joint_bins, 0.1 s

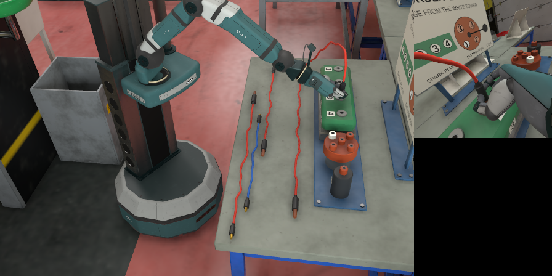R joints -19 37 88 -8 73, 759 286 122, 40 75 -53, 86 -50 -6, 6, tips 18 32 107, 19 60 109, 7 45 62. Torso joints 472. Base. Camera 1319 -859 1029, -56 49 -67, 71 70 -8

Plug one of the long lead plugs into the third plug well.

128 129 128 126 128 0 128 128 128 128 128 128 128 128 128 128 128 128 128
